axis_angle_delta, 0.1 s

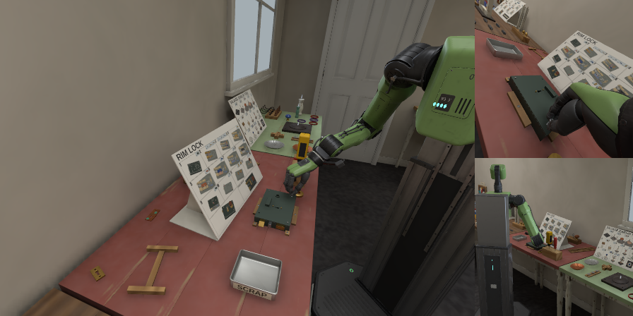R 340 -265 51, 16 2 -99, 97 -21 15, 0, tips 14 39 125, 24 55 126, 7 52 126, -10 41 61. Base. Camera 822 303 550, -35 -82 -45, -93 38 3

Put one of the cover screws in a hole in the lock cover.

position: 0.0 0.0 -0.3; rotation: 0.68 0.68 0.29 0.1; thumb: 0.0 0.4 -0.1; index: -0.1 -0.4 -0.1; middle: 0.0 -0.1 0.0; ring: 0.0 0.0 0.0
base: 0.0 0.0 0.0
